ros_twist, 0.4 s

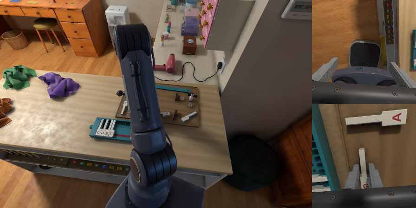R 286 -507 805, 0 0 -100, 23 -97 0, 20. L 375 43 1175, 0 0 -100, 0 -100 0, 110. Base. Head -68 52. Camera 0 -72 1535, 23 -57 -79, -93 -37 0

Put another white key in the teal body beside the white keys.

right_twist: {linear: {x: 0.000, y: 0.002, z: -0.001}, angular: {x: 0.01, y: -0.02, z: 0.00}}
right_gripper: {position: 0.000}
left_twist: {linear: {x: 0.000, y: 0.000, z: 0.000}, angular: {x: 0.00, y: 0.00, z: 0.00}}
left_gripper: {position: 0.110}
cmd_vel: {linear: {x: 0.000, y: 0.000}, angular: {z: 0.000}}
head: {pan: 0.00, tilt: 0.00}
